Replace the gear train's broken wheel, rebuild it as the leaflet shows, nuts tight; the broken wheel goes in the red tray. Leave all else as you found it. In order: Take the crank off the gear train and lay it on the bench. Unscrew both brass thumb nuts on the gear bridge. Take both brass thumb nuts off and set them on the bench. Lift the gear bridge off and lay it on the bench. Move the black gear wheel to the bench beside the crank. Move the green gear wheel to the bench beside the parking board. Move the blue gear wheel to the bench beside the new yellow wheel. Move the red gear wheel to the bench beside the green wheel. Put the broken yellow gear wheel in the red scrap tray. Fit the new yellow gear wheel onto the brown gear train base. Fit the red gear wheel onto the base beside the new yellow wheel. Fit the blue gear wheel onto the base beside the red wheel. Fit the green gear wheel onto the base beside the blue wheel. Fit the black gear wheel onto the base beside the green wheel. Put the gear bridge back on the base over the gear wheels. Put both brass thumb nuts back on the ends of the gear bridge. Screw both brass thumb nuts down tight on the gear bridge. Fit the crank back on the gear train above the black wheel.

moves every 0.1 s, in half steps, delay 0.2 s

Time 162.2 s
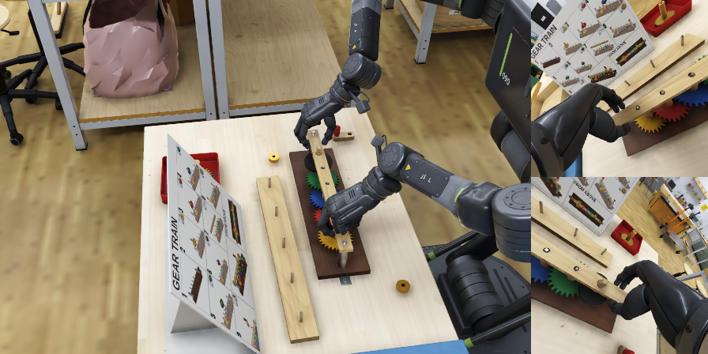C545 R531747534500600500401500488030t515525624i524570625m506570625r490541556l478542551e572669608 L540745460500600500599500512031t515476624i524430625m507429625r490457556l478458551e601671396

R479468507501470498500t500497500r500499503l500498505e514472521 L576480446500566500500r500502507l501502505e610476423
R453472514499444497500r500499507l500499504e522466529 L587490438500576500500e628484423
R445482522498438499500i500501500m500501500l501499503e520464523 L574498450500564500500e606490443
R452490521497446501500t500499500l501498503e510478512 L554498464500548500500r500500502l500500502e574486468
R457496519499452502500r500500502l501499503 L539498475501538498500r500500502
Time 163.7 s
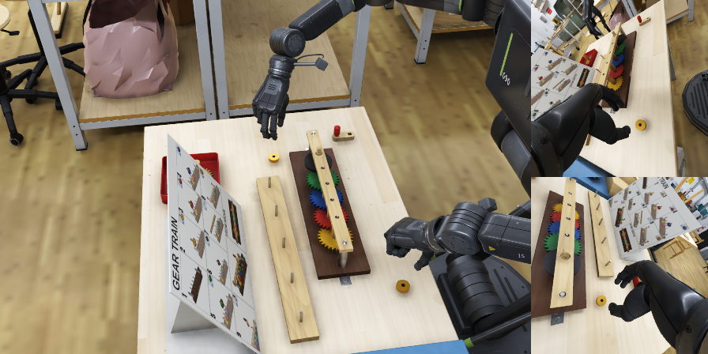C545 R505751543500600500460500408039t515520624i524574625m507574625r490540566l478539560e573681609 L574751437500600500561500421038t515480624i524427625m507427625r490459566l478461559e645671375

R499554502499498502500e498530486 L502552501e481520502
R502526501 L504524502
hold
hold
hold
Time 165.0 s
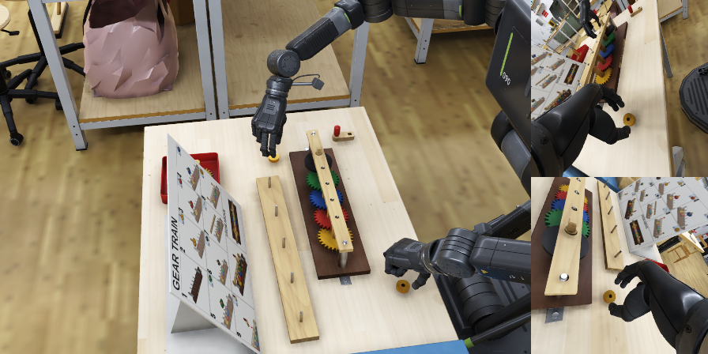C545 R504760543500600500461500408039t515520624i524574625m507574625r490540566l478539560e573688606 L574761437500600500561500421038t515480624i524427625m507427625r490459566l478461559e641675376

R500528500 L500542500498500499500
R500530500 L500540500
R502530501 L502526501
R502526501500500500500
R502516501 L502498501
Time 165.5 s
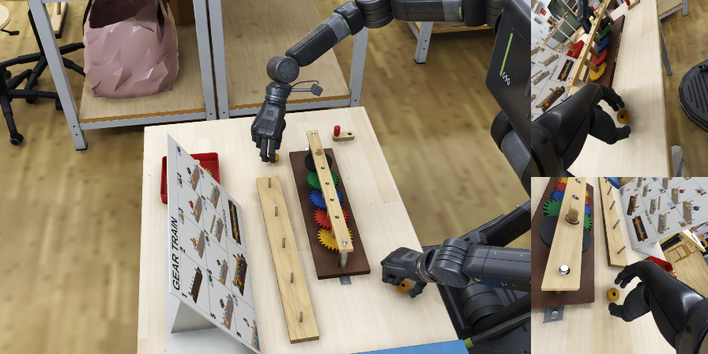C545 R504767543500600500461500408039t515520624i524574625m507574625r490540566l478539560e573692604 L573769437500600500561500420038t515480624i524427625m507427625r490459566l478461559e637677377

hold
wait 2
Rt500505500i500495500m500495500 Lt500494500i500505500m500505500
Rt500510500i500489500m500489500 Lt500489500i500510500m500511500
Rt500511500i500488500m500488500 Lt500488500i500511500m500512500
Rt500501500i500499500m500499500 Lt500495499i500502500m500502499
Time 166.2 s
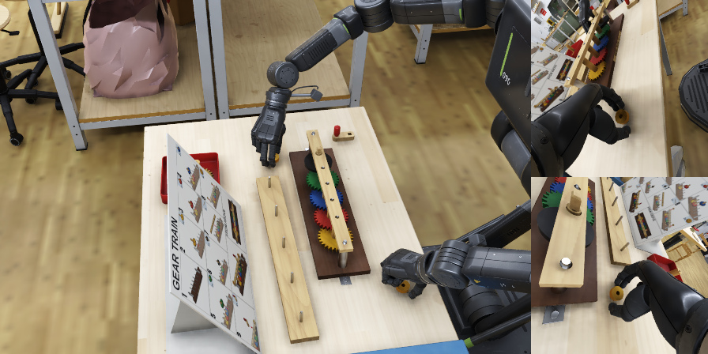C545 R504769543500600500461500408034t515522624i524571625m507571625r490540566l478539560e573693603 L573769437500600500561500421033t515478624i524429625m507429625r490459566l478461559e637677377

Rt501507498i499498499m500498498r500500499l500500499 Lt501488496i499503498m499503497r500500497l500499498
Rt502516495i499495497m499495496r500500497l501500497 Lt502480493i499507497m499507496l501500497
Rt502520494i499491497m499491496 Lt502481494m499509497l501499497
R501492503r500500497l501501497 L502494501i499510498m500510497r500500497l501499498
R501470503i499491498m500490497r500500497l501500498 L502470501l501500498
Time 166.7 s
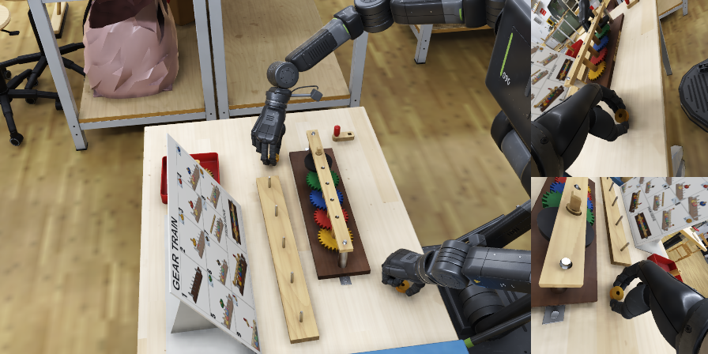C545 R504769543500600500461500408022t515529624i524566625m506566624r490540564l479539558e573693603 L573769436500600500561500421021t515470624i524434625m506434625r490459563l479461557e637677377

R502444501l500500498 L501444503t501482494m500511496r499500497l500500498
R502428501r500500497l500500498e498456517 L501428503t501485496i498508498m500509497r499500497l500500498
R502426501l500500498 L502426501t500488497i499506498m500507498l500500498
R502416501 L502418501t501487497i499507498r500499497l500499498
R504410502501496498500t501518494r500501497l500501498 L498410504501494498500t501484496i499508498m500508497l500499498
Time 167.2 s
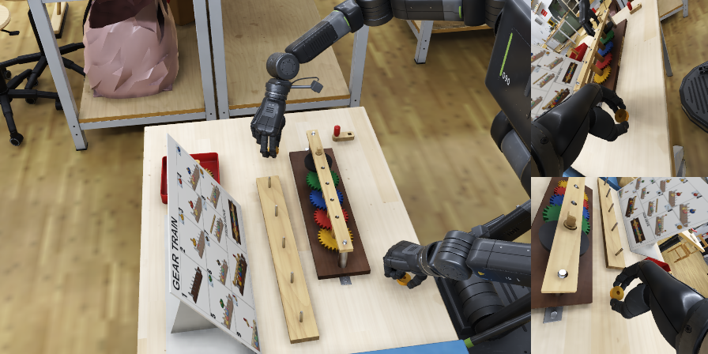C545 R504759543500600500461500408021t515529624i524565625m506566625r490540560l479540554e573686606 L573759437500600500561500421021t515471624i524435625m506434625r490459560l479460554e642674376

R511422501499472497500 L490424506500472500500t501482494m499509496r500499498
R520446501498448499500 L483448512500448500500t502481494i498509497m499510496r500499498l500499499
R525462499498432499500e486498475 L478464513500434500500l500499499
R527474500500426500500r499501499l500501499e478498462 L473474513501428498500r500499499
R527484500500422500500e477500453 L472484515500424500500
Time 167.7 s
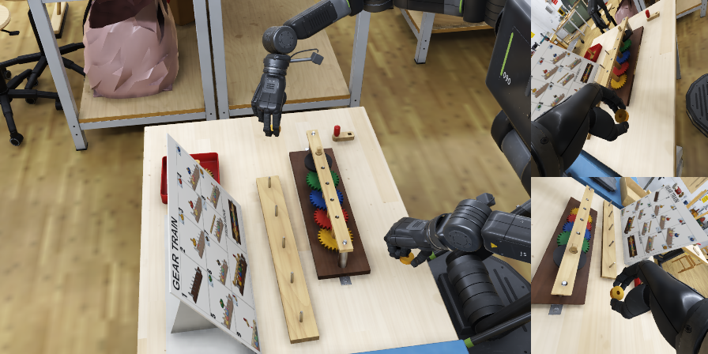C545 R506742543500600500483500402021t515529623i524565625m506566625r490541557l479541552e572681606 L571743438500600500577500436021t515471624i523435625m506434625r490458556l478459551e647672375

R530494499500420500500e473504442 L472492515500420500500
R531498500500412500500r500502499e472502430 L469496518499412502500e420514518
R536498500500402500500e470500420 L464496518500404500500e396518533
R538498499501394498500e471498414 L462498522500394500500e374520551
R541498498501388498500e477494417 L459498520499388502500e362516570
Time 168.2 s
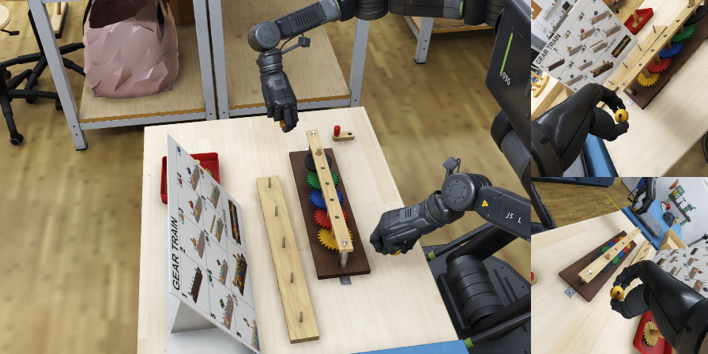C545 R513740543499600500549500413021t515529623i524565625m506566625r490543556l478542551e566681592 L564740441501600500600499498021t515471624i523435625m506434625r490458556l478458551e631674379

R543498499503382499500e483492427 L460498522497384501500t500481494e360520584
R544498502502380501500e489488445 L460498522498382499500e370522596
R544498502502380501500e493484465 L461500525499382497500e381504604
R544498502503380499500e496474482 L462498523499382497500e396472609
R540506500503392499500e496470491 L460498522496382498500e411446612
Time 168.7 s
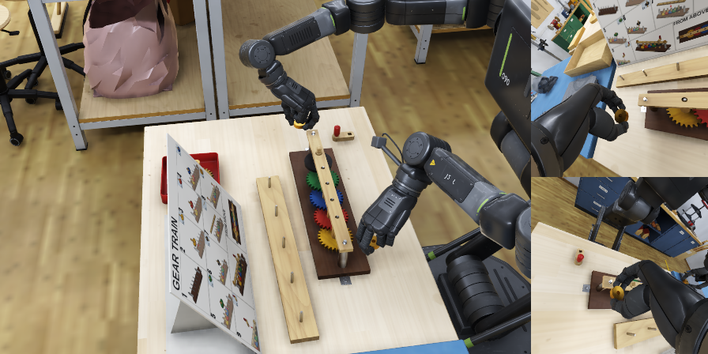C545 R522740543499600500600501491021t515529623i524565625m506566625r490543556l478542551e562679578 L553740445500600501560499580021t514471624i523435625m506434625r490458556l478458551e600678398

R533514501501412498500e499478497 L461496521498382499500e425436610
R524516501501442498500e500490500 L463502520498394499500e445444602
R513510502 L470512516500414500500e462464581
L481514511500446500500e476492553
R503498499500500500500 L494508504500474500500e491500522
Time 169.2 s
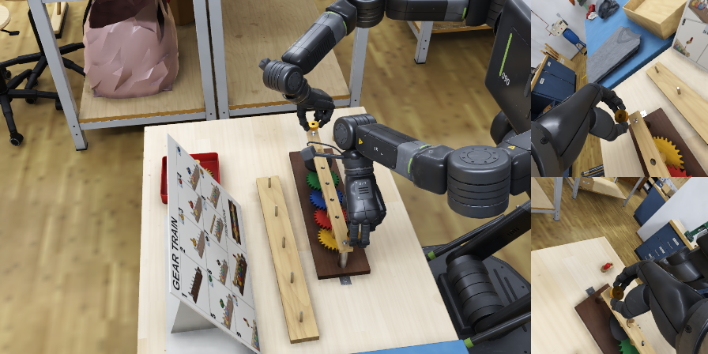C545 R530743543500600500580500560021t515529623i524565625m506566625r490543556l478542551e562675578 L543742451500600500465500593021t514471624i523435625m506434625r490458556l478458551e583666422

Le497504505
L503496499
R502498501
hold
hold
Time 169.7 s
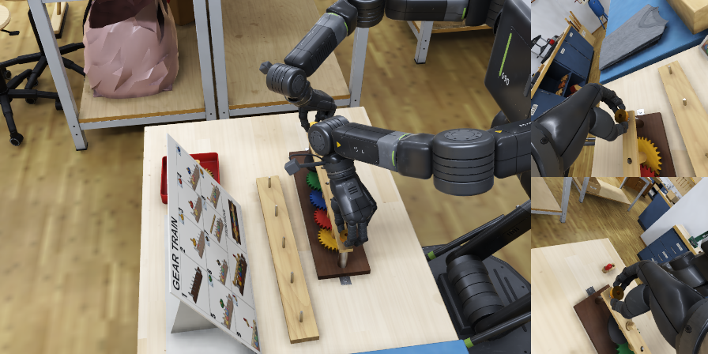C545 R530743543500600500580500560021t515529623i524565625m506566625r490543556l478542551e562675578 L542743451500600500454500589021t514471624i523435625m506434625r490458556l478458551e582666425

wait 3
R503496499 L503498499
hold
hold
R503498499
hold
hold
R503504499 L500502500
R501508498 L500508500
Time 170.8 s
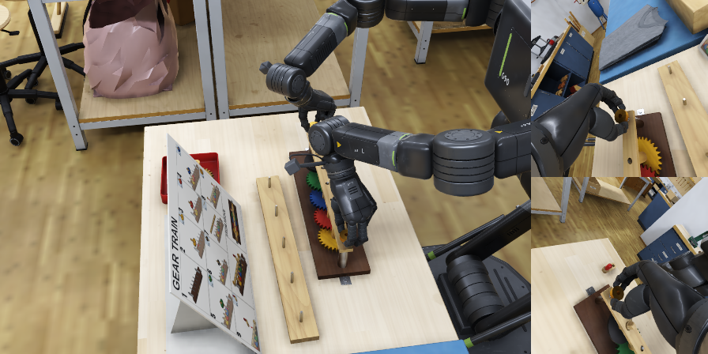C545 R530743543500600500580500560021t515529623i524565625m506566625r490543556l478542551e562675578 L541743451500600500454500589021t514471624i523435625m506434625r490458556l478458551e582666425

R501510498 L500510500
R500508500 L502508501
hold
R500500500 L500500500
R501498498 L501498498
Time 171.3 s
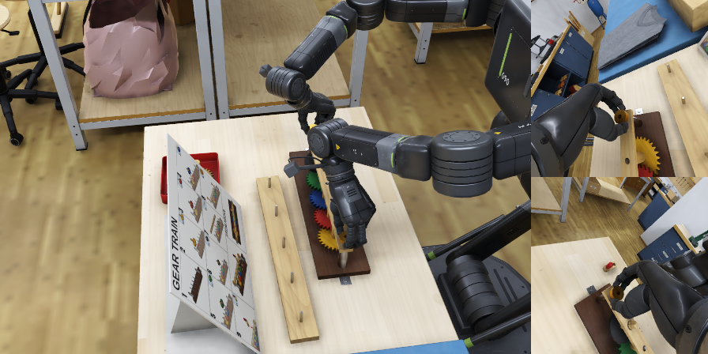C545 R530745542500600500580500560021t515530623i524565625m506566625r490543556l478542551e562676577 L541745451500600500454500589021t514471624i523436624m506435625r490458556l478458551e581667425

hold
R504498497t500517495i498490497 L504498497
R505498498 L505498498
R504498500 L504498500
hold
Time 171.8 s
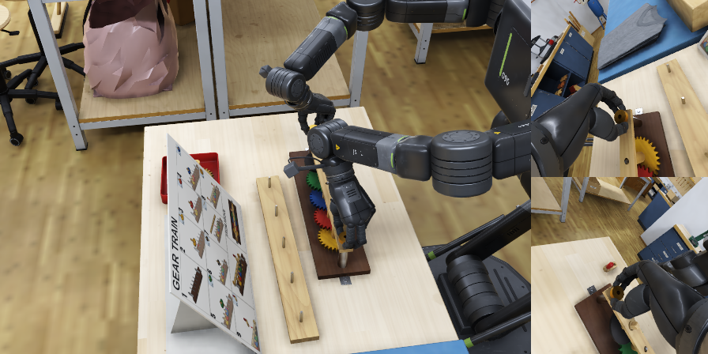C545 R530745543500600500580500560021t515529624i524565625m506566625r490543556l478542551e562676577 L541745451500600500454500589021t514471624i523437624m506435625r490458556l478458551e581667425

R502498501 L504498502
hold
R500498500 L502498501
L500498500
R501498498 L503498499
R503498499499508502500 L503498499501508503500
R503498499499544502500 L504498500501544503500
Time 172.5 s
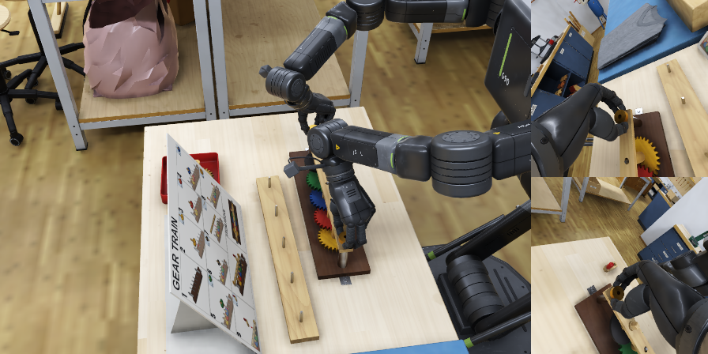C545 R530745543500600500580500560021t515529624i524565625m506566625r490543556l478542551e562676577 L541745451500600500454500589021t514471624i523437624m506435625r490458556l478458551e581667425

R503498499499584502500e504514520 L504498500502584501500
R503498499500608500500 L504500500500610500500e521464462
R503498499500608500500 L504498500500610500500
R503494499500574500500 L505494498500574500500
R503490499 L505492498500532500500
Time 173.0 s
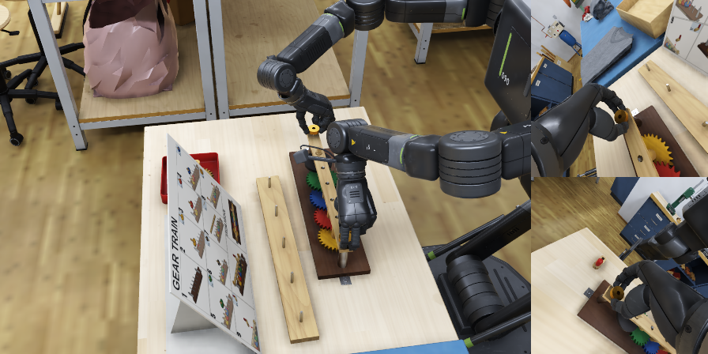C545 R530745543500600500600500509021t514529624i524564625m506566625r490543556l478542551e563679584 L541745451500600501508499600021t514471624i523436624m505435625r490458556l478458551e585661419

L504490497
R503490499
hold
hold
R504496497499548502500 L504496497500546500500
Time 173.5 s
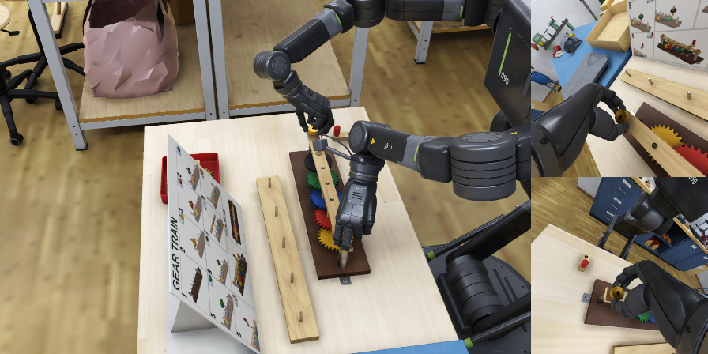C545 R530745543500600500599500486021t514529624i524564625m506566625r490543556l478542551e564680587 L541745452500600501531499595021t516471624i523436625m506435625r490458556l478458551e586660416

R504498497499596502500e524504572 L504500497500596500500
R504498500500628500500 L506500496502626501500
R504498500500628500500e549496607 L506500496502628501500e578518398
R504500497500630500500t503518494i498492497 L505500494502630501500
R504500497500626500500e561484597 L505500494500628500500t498481494i499508498
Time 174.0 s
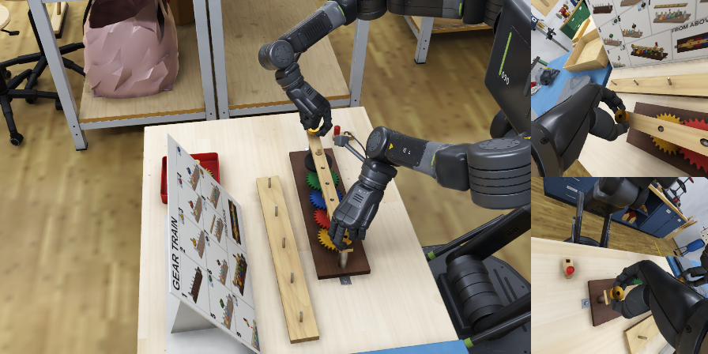C545 R530745543499600501573501431021t513529624i524564625m506566625r490543556l478542551e570680604 L542745452501600501580499560021t516471624i523436625m505435625r490458556l478458551e597659402

R504498497497614501500 L504498493500614500500
R503498499497598501500e540470554 L504500493502596501500
R503498499500584500500 L504500493502584501500
R503498499500566500500e515458519 L503500495502568501500e496442518
R503498499500550500500 L501498494502550501500e488450525
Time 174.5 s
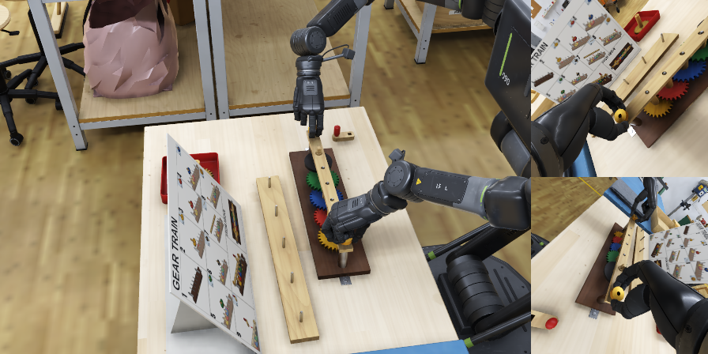C545 R530745543500600501486501401021t514529624i523564624m506565625r490543556l478542551e582674622 L542745452501600500595499469020t515470624i523435625m505434625r490458556l478458551e609656392

R503498499500540500500 L499498493500536500500e490478515
R503500499500536500500 L499500493500532500500
R503498499500536500500e499478497 L498500495500534500500
R503498499500536500500 L498498495500536500500e519568467
R504500497500536500500 L499498493500536500500
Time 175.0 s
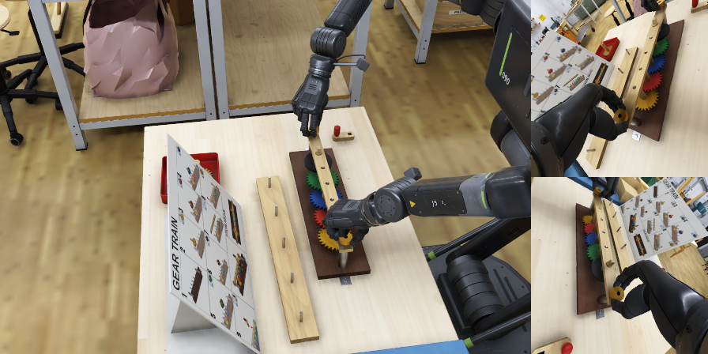C545 R530745543500600500446500416021t514529623i523564624m506566625r490543556l478542551e583667623 L542745451501600500574499433020t514470624i523435625m506434625r490458556l478458551e608653393

R504500497500544500500 L499498493500542500500
R503500499501556498500 L498498495500554500500
R503500499501566498500 L498498495500564500500
R503498499502572501500 L498498495500572500500
R503500499502588501500e470522470 L498500495500588500500e455536536
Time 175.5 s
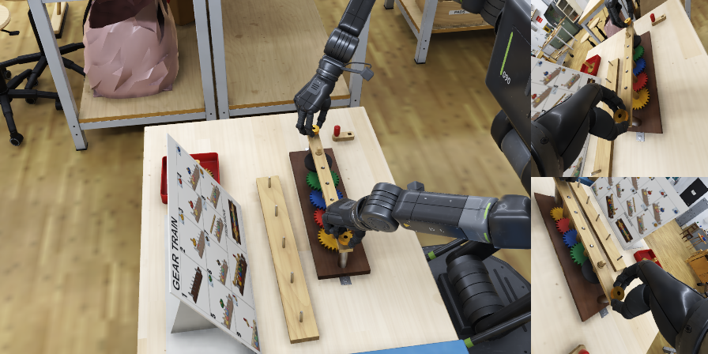C545 R530745543501600500421501439021t514529623i523564624m506566625r490543556l478542551e583668622 L542745451501600499546499411021t515470624i523435625m506434625r490458556l478458551e610668390

R501500498502608501500 L498500495501608498500
R501498498500624500500e441520421 L497500496501622498500e419526578
R501498498500630500500 L497500496501628498500
R501498498502630501500e440524396 L496498498500630500500e421510601
R501498498503632499500 L498498499500630500500
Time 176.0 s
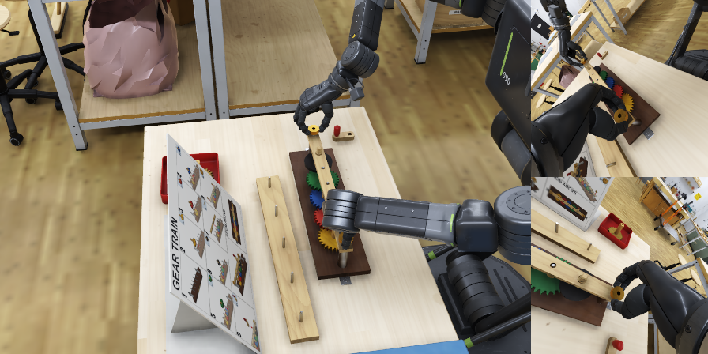C545 R530745542500600499402501518021t514529623i523564624m506566625r490543556l478542551e573673609 L542745451500600499465499406020t514470624i523435625m505433625r490458556l478458551e595675403

R501498498503630499500e457518398 L497498501498630499500e443496601
R503498499502630496500e464484397 L499498502498630499500
R503498499501630498500e469450397 L499498502497632501500
R503498499501628498500e478446409 L501498503498626499500
R504496497501592498500e488468438 L502498501498590499500
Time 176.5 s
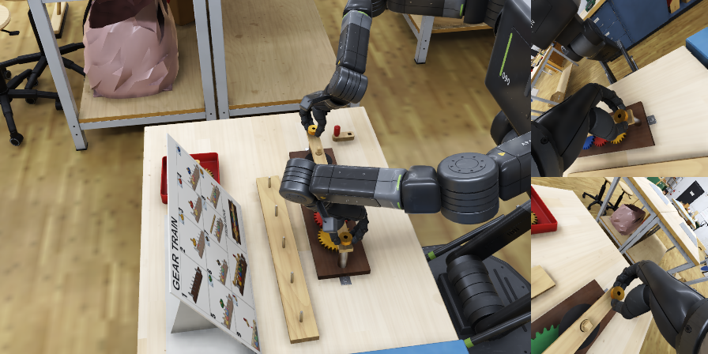C545 R530745542500600499471501596021t514529623i523564624m506566625r490543556l478542551e563672586 L541745451499600500401499489020t514470624i523435625m505433625r490458556l478458551e582674424

R504496497501546498500 L502498501
L502498501500510500500
hold
hold
hold
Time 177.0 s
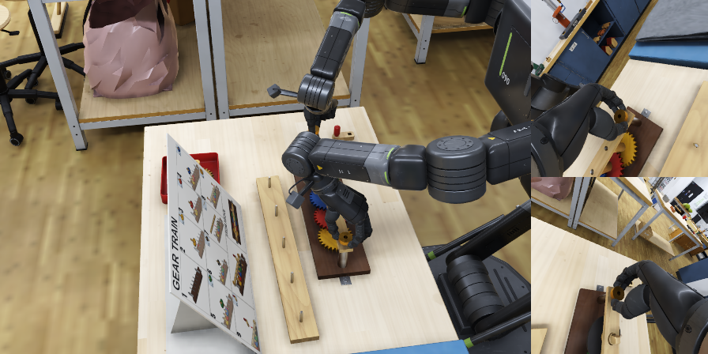C545 R530745542499600500523500597021t514529623i523564624m506566625r490543556l478542551e562668578 L541745451500600500408500539020t513470624i523436625m505434625r490458556l478458551e580672427

R503496499t503516496i499493499m500491497 Lt500485495i499507498m500510496
Rt501507499i500497500m500496499 Lt500494498i500503499m500504498
Rt500499500i500500499m500501500 Lt500501500i500499500m500499500
R503496499500492500500i500501500 L502496501499492502500
R502498501500452500500t500498499i499501499m500501499 L504496500499454502500t500501500i500498500m500498500
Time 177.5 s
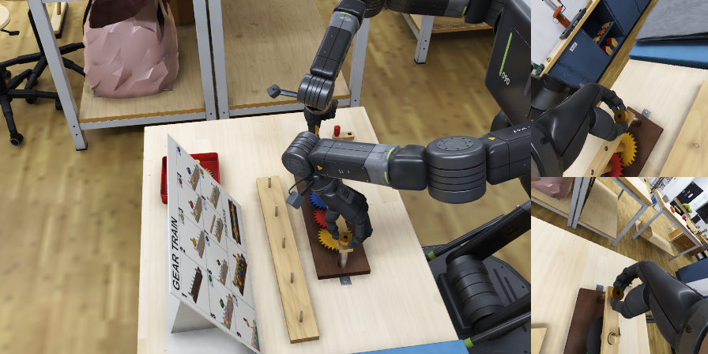C545 R530745542500600500522500597023t514528624i524566625m506567625r490543556l478542551e562668578 L541745451500600500408500539022t513472624i524435625m505433625r490458556l478458551e580672427

R504498502500408500500t500498500i499502500m500502500e508470533 L507498499500408500500t500502500i500498500m500498500
R504498502500380500500t499496500i500504500m500504500 L505498498500380500500t500505500i500496500m500496500e519520458
R504496502500374500500t499496500i500503500e518460558 L503498499500374500500t501507500i500494500m500496500r500502503l500501501
R502498501498374499500t500497500r500498502l500499502 L503498499500372500500t502506500i500496500m501498500r500502506l501502505
R504498502498374499500i500501500m500501500r500499504l500499503 L503498499502372501500t501503500r500501505l500502504e554502409
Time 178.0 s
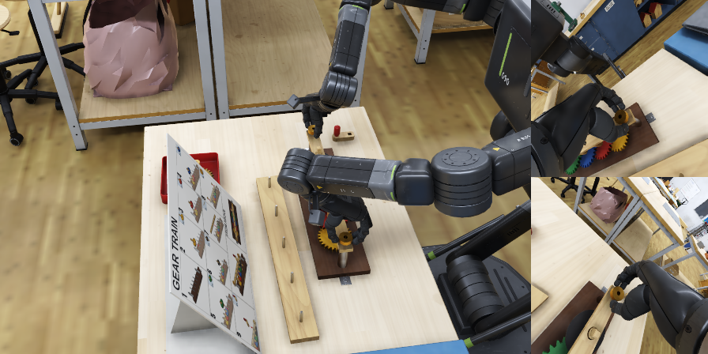C545 R530745542500600500452500588031t514524624i523570625m506571625r490543556l478542551e564661587 L541745451500600499405499469032t513477624i524430625m505428625r490458556l478458551e584675420

R504500500498374499500t501499501i500502501r500498507l501497504e541498601 L503498499502374501500t501500500r500500503l501502506
R503498499498374499500l501499505e551514613 L503496499502374501500r500500502
R502498501498374499500r500500504 L502498501502374501500r500500502l501500504
R501500503499378502500r500500502l500500503 L502498501501376503500r500500502l500500502e576476424
R499496502497394501500r500500502 L502494501501392503500r500500502
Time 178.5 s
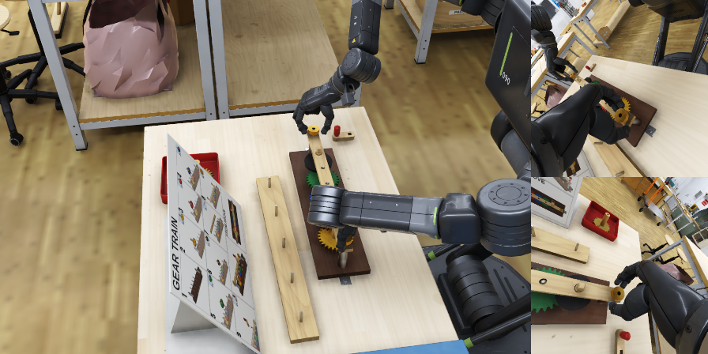C545 R530746542502600500400502499035t515522624i523572626m506572625r490541563l479539557e574660610 L542746451501600499482499402036t515479624i524428625m506428625r490459563l479461558e600674398

R499498502497410501500l500500502 L503496499501408503500r500500502
R499498502498422499500r500500502 L502500501502420501500r500500502e530454479
R499498502498434499500r500499501 L502498501502432501500
R496496503497450501500r500499501e494452472 L504496502500448500500
R496496503497460501500e497490492 L504498502500460500500
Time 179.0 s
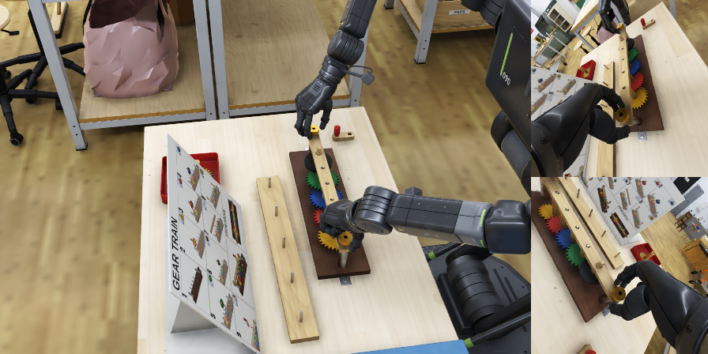C545 R531745542501600501431501427035t515522625i523572626m506572625r490541566l478539559e580652615 L541745451501600500560499420036t515479624i524428625m506428625r490460566l478461559e610664390

R499498502499464502500 L502498501500464500500
R503496499500464500500 L502496501500464500500e492456516
R504500500500464500500e510572534 L504498502500464500500e495474511
R502498501500462500500 L504498502500464500500e504504496
R502498501500452500500 L504498502500454500500e512544481
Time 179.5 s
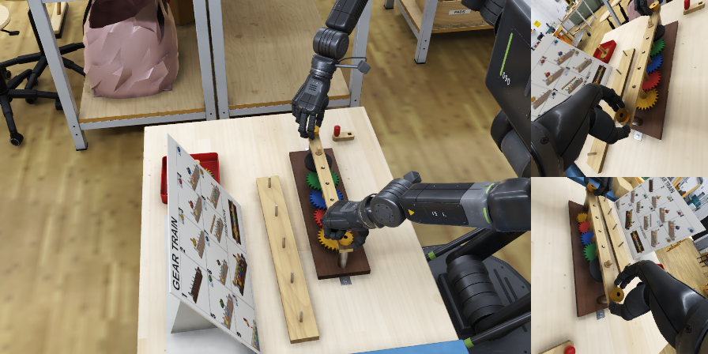C545 R530745542500600501454501411035t515522625i523572626m506572625r490540566l478539559e580658618 L542745451501600500579499439036t515479624i524428625m506428625r490459566l478461559e609654392

R503496499500436500500e497532501 L502500501500438500500e515574474
R503496499498426499500e483554485 L499498497499424502500e510586480
R501498498498414499500 L499496497499414502500e491574500
R500498500500396500500 L499494497499396502500
R502498501499380502500e444530416 L499498502500382500500
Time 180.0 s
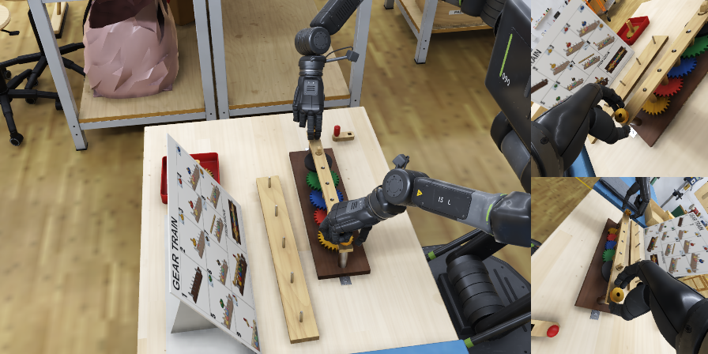C545 R530745542501600501505501400035t515522625i523572626m506572625r490540566l478539559e578671617 L542745451501600500599499488036t515479624i524428625m506428625r490460566l478461559e611669389

R502498501500374500500 L501500503500374500500
R502498501500370500500e444512387 L503498504498370499500e414514582
R503498499500372500500 L504498500498372499500e420508590
R502498501502372501500 L502496501498372499500
R502496501504374502500e473492402 L504498502498374499500e443516583
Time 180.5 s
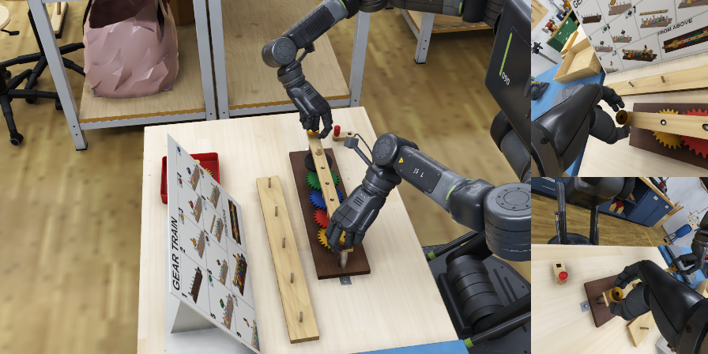C545 R530745542500600499589500454035t515522625i523572626m506572625r490540566l478539559e566676594 L541745451499600502560499580036t515479624i524428625m506428625r490459566l478461559e594675404

R502496501504370502500 L505500503499372497500e449486584
R500496500504372502500 L504498502499374497500e454448584
R501498503504392502500 L502496501499394497500e465444570
R501498503504440502500 L501494503498440499500
R501496503502478501500 L501494503500478500500
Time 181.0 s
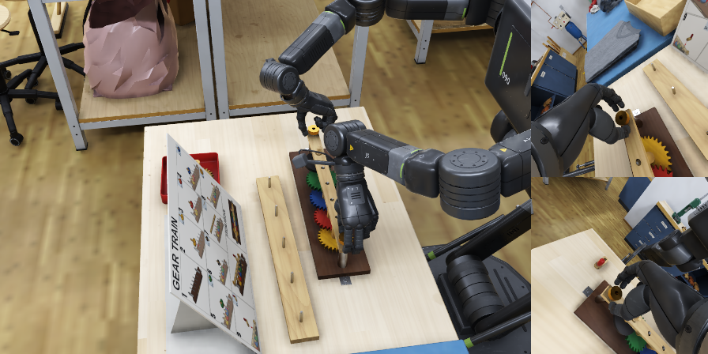C545 R530745542500600499585500552035t515522625i523572626m506572625r490540566l478539559e562673577 L542745451499600500463499593036t515479624i524428625m506428625r490460566l478461559e583670422

L502498501
hold
R500498500
hold
Rt500506500i500494500m500495500 Lt500495500i500504500m500505500
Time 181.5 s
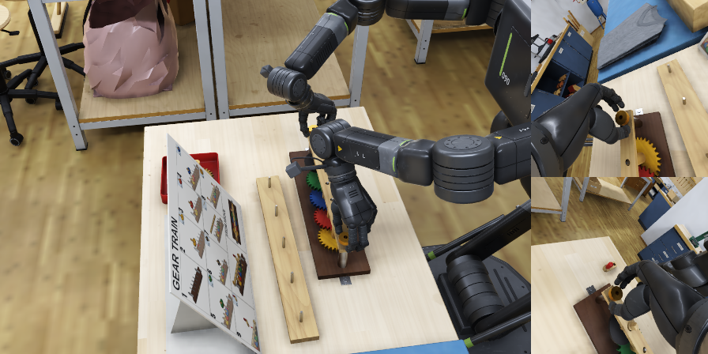C545 R530745542500600500580500561035t515522625i523572626m506572625r490540566l478539559e562672577 L541745451499600500454499589036t515479624i524428625m506428625r490460566l478461559e582669424

R501498503t500511500i500489500m500489500 Lt500490500i500509500m500510500
Rt500505499i500497499m500498499 Lt500492500m500508500
Rt501511497i500495498m500496498r500500498l501500498 Lt500496499i499500500m500501499
Rt502519494i499492497m499494497r500500497 Lt501489497i499500499m500501498r500500497l501499498
Rt503521493i499491497m499491497l501500497 Lt502481494i499504498m499506497
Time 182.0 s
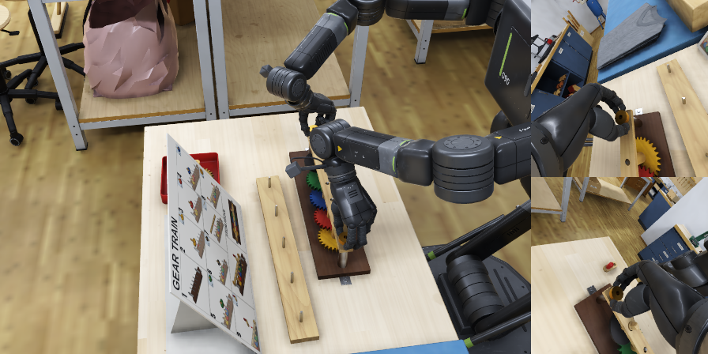C545 R530745543500600500580500560024t515527624i523566625m506567625r490540566l479539559e562673576 L541745451499600500455499589024t515474625i524435625m507435625r490460566l478461559e582669424

R503496499500522500500i499491498r500500497 L503498499500520500500t502481494i500506498m499507497r500500497l501500497
R503496499500566500500i499491498m500491497r500500497l500500498 L504498497500566500500t502480494i500508498m499509497r500500497l500500498e508476484
R504496500500606500500t502519494l500500498e504518529 L504496497500606500500m500509497l500500498
R504498500499624502500i498490497r500500497l500500498 L504496497500626500500r500500497l500500498
R503498499499628502500l501501498 L502496496499628502500t499481494i499506499r500500497l501499498
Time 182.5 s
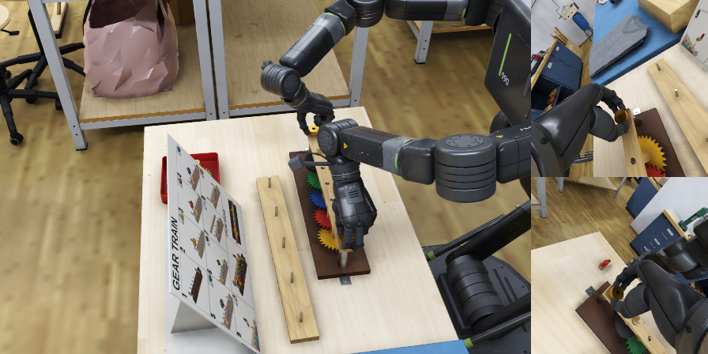C545 R530745543500600500596500527021t515529624i524565625m506566624r490540561l479540555e562675579 L541745451500600501489499599020t517471624i524436624m505435624r490460561l479460556e583665421

R503498499500628500500e526506591 L502498496499628502500l501499498e546468431
R504498497500626500500r500501498l500501498 L502498496500628500500r500499497l500499498
R504498497500626500500e545490607 L502498496500630500500e573500407
R502498496499628502500 L503498495500630500500l500500498e584524399
R502498496499628502500t503520494i499492498r500501498l500501499e557478600 L503498495502630501500
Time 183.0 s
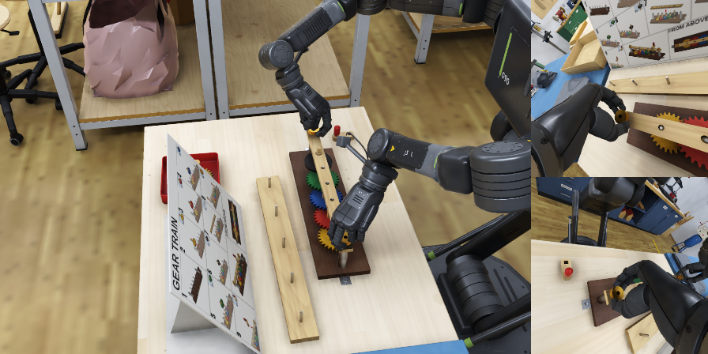C545 R530745543500600501570501429021t514529624i523565625m506565624r490541558l479541552e569676601 L541745452501600501582499557020t517472624i524437625m506436624r491459557l479459553e595659404

R502498496499618502500 L503498495501620503500t498481494r499499499l500499499
R502498496497598501500 L502498496501600503500
R502498496497580501500r499502499l500500499e528466534 L502498496502582501500
R501498498500572500500 L502498496502572501500
R501498498502562501500 L500498496502562501500
